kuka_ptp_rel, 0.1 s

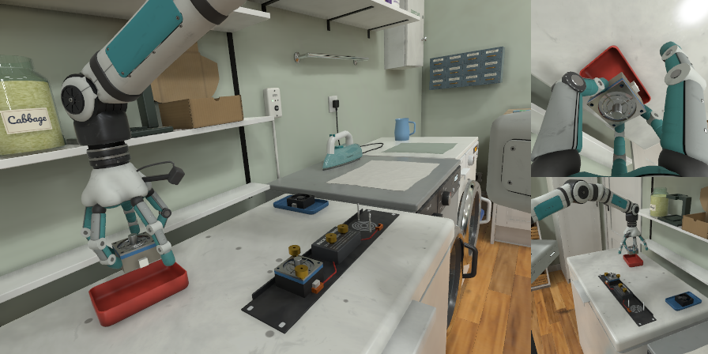R joints -53 67 49 0 64 -59, 492 580 96, 0 -1 -100, -39 92 -1, 61, tips 0 -39 146, 89 -29 145, 22 31 146, -22 31 146, -89 -29 145. Torso joints 772. Base. Camera -27 470 313, 94 -25 -24, -29 -95 -11

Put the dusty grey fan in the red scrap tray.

PTP_REL {A1 -0.04, A2 0.27, A3 -0.02, A4 0.00, A5 -0.26, A6 0.04}
GRIP(46.5)
